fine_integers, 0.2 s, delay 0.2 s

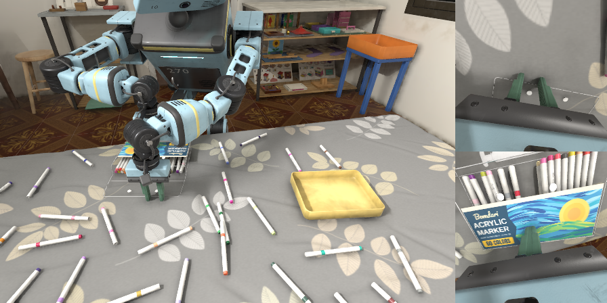R 491 -49 483, 0 1 -100, 20 -98 -1, 0. L 715 25 447, 1 0 -100, 13 -99 0, 30. Base. Camera 1237 318 993, -81 -12 -57, -14 99 0
49100,-4944,48268,-31200,-3155,-2,0,71492,2451,44708,-31343,-2119,-113,2991,0,0,0

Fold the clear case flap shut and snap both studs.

49107,-4949,47375,-31195,-3145,56,0,71164,2483,44585,-32182,-2190,-26,3000,-4,10,2
